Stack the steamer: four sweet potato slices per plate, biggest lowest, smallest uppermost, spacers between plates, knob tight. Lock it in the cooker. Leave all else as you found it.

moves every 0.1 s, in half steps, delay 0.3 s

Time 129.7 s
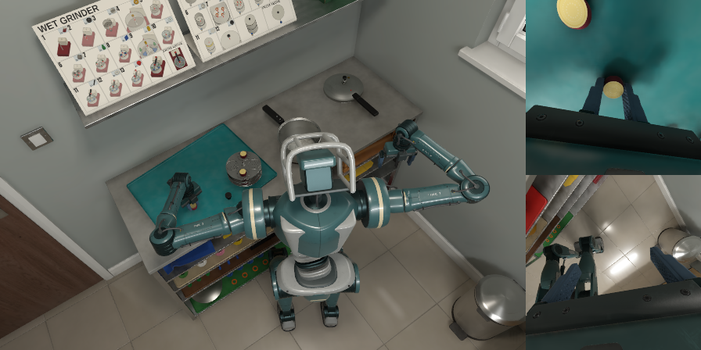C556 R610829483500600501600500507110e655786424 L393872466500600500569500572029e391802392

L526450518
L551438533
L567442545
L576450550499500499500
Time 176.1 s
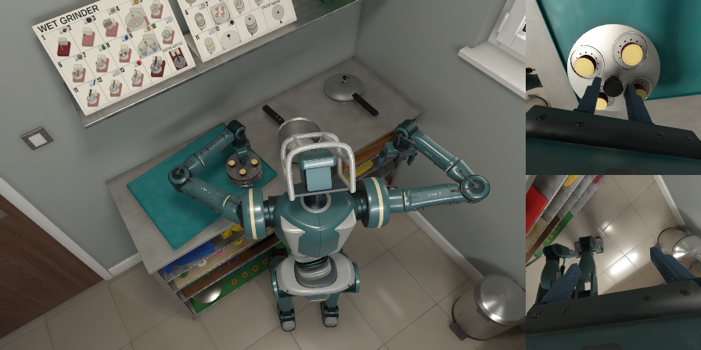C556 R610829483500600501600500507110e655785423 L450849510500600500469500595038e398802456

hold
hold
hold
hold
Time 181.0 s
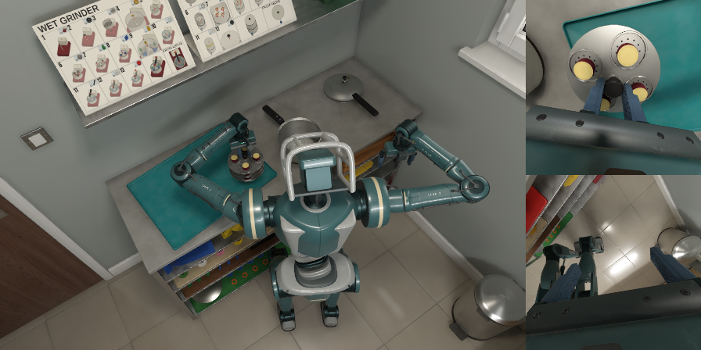C556 R610829483500600501600500507110e655786424 L455838512500600500405500470028e401800460

L568436521503466500500e551444536
L568440521503464500500e556448534
L566446522501464501500e558446528
L566448522500466500500e561446525
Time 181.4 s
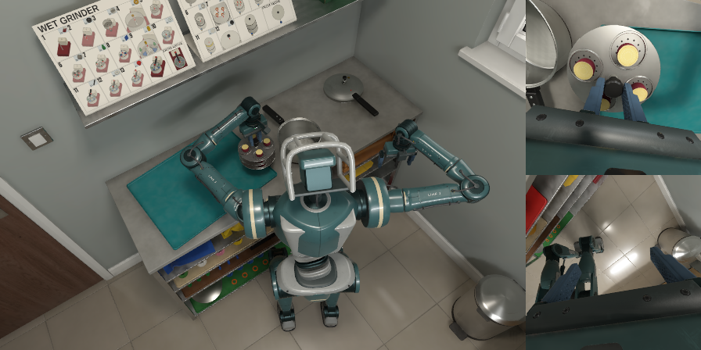C556 R610829483500600501600500507110e655786424 L469823517500600499415499447028e411790470

L568452521500466500500e562456524
L566460519500466500500e564468525
L566466522501466501500e565474524
L566474522501466501500e565478521
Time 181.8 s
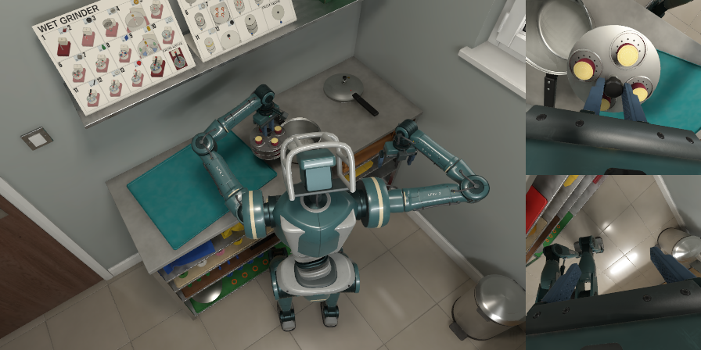C556 R610829483500600501600500507110e655786424 L481814521500600500429500429028e423779477

L566490519500466500500e563486519
L562506518500468500500e558494517
L542522513500478500500e536506514
L520528507500490500500e512512508
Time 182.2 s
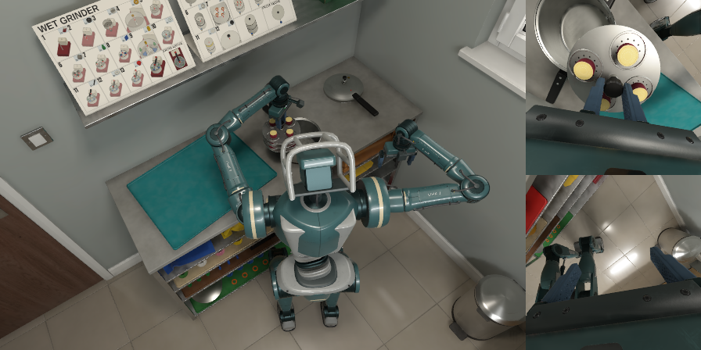C556 R610829483500600501600500507110e655786424 L497808526500600500452500412028e437773482

L506518500e500508503
L501502499500500500500
hold
hold
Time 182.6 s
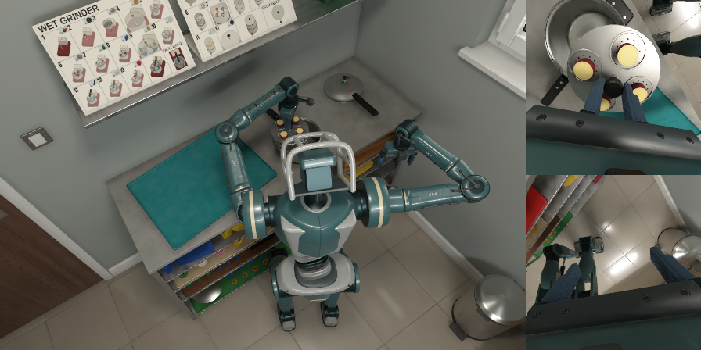C556 R610829483500600501600500507110e655786424 L505814529500600500465500406028e445774486

hold
hold
L500490497
L498490496
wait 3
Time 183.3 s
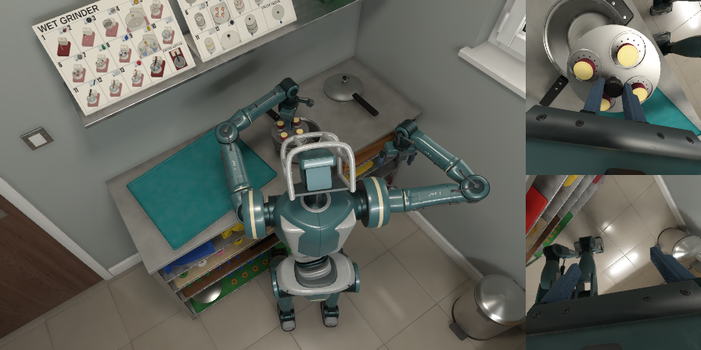C556 R610829483500600501600500507110e655785424 L505814529500600500465500406028e445775486

L507492507
L514492518
L526494534
L535496548
L544502556
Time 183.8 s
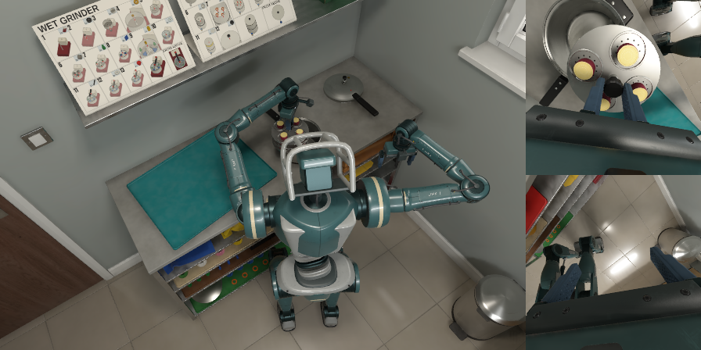C556 R610829483500600501600500507110e655785424 L505814529500600500465500406028e445775486

L544512553
L529534537
L512554516e513524506
L502568504e490530508
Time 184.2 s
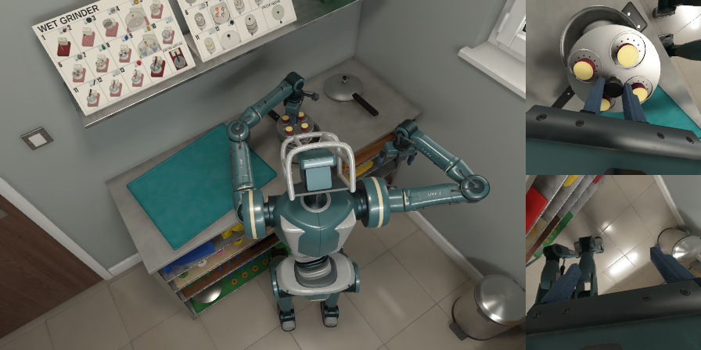C556 R610829483500600501600500507110e655785424 L510814537500600499465499406028e458776489

L500570497e485532508
L500570497e486532506
L500570497e489534506
L500560497e495528506
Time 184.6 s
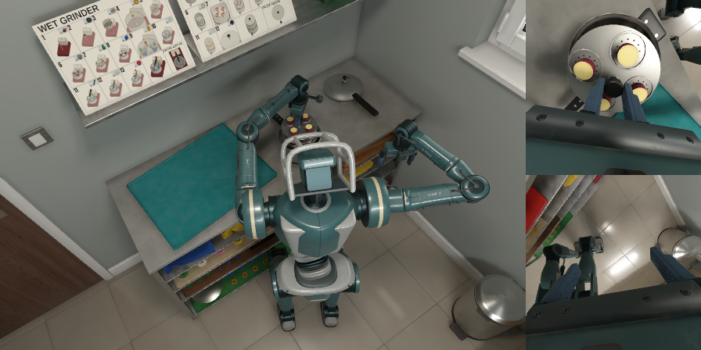C556 R610829483500600501600500507110e655786424 L516826544500600500465500406028e463782491

L500552497e496526504
L500536497e497520503
L500520497e500510503
L500510497e497506500
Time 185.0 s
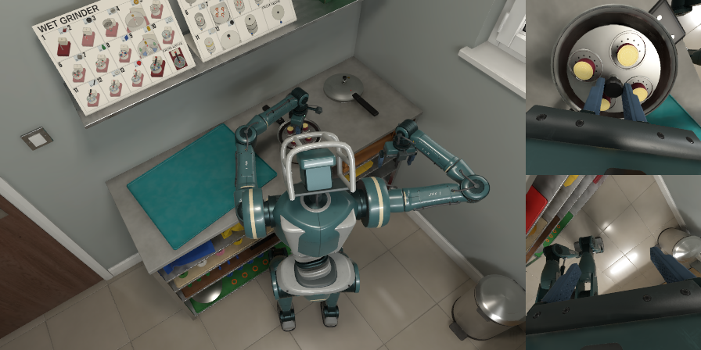C556 R610829483500600501600500507110e655786424 L516843544500600500465500406028e461790493

L500506497e501502501
L500502500
L500502500
hold
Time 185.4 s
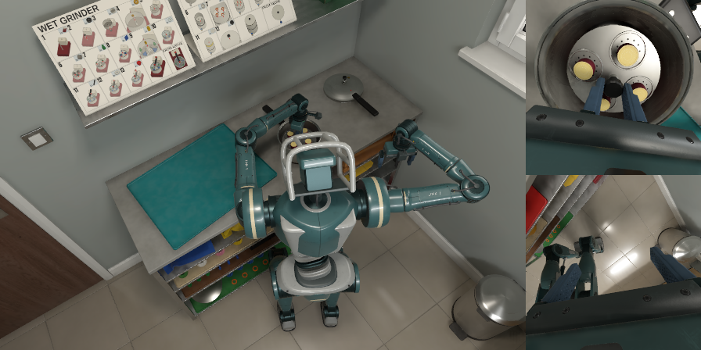C556 R610829483500600501600500507110e655786424 L516849544500600500465500406028e460793493

hold
L500494500500500500500
hold
hold
hold
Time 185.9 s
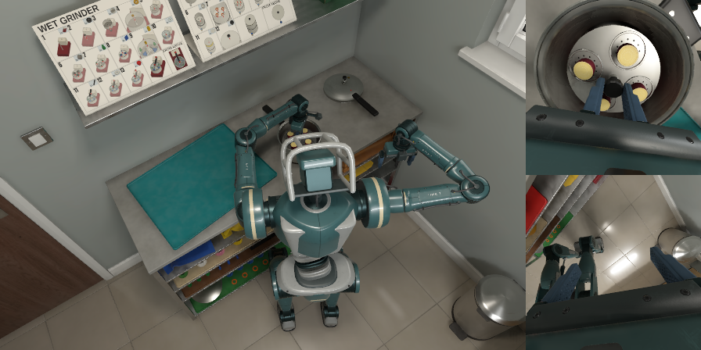C556 R610829483500600501600500507110e655786424 L516850544500600501465501406028e460793493

hold
L500492500
hold
hold
hold
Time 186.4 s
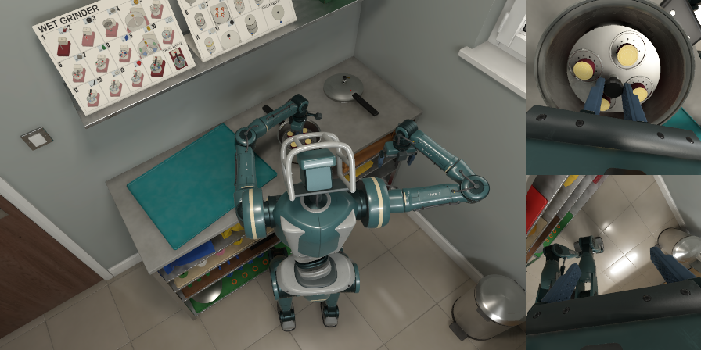C556 R610829483500600501600500507110e655786424 L516850544500600501465501406028e460793493

L500500497500500500517
hold
hold
L500502500
L500502500500500500521
